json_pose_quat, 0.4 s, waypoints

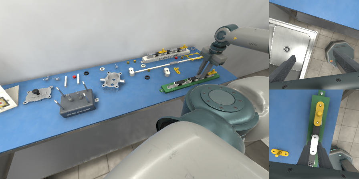R 187 -737 55, 0 0 -100, -91 42 0, 22. L 451 474 307, 0 0 -100, 0 -100 0, 128. Base. Head -44 49. Camera 107 -55 530, 46 -45 -76, -70 -72 0
{"right": {"position": [0.187, -0.737, 0.055], "rotation": [0.001, 0.540, -0.842, 0.001], "gripper": 0.022}, "left": {"position": [0.451, 0.474, 0.307], "rotation": [0.000, 1.000, 0.001, -0.001], "gripper": 0.128}, "base": [0.000, 0.000, 0.000], "head": [-0.773, 0.863]}

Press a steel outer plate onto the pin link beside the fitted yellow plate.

{"right": {"position": [0.186, -0.736, 0.044], "gripper": 0.000}, "left": {"position": [0.451, 0.475, 0.306]}, "head": [-0.770, 0.863]}
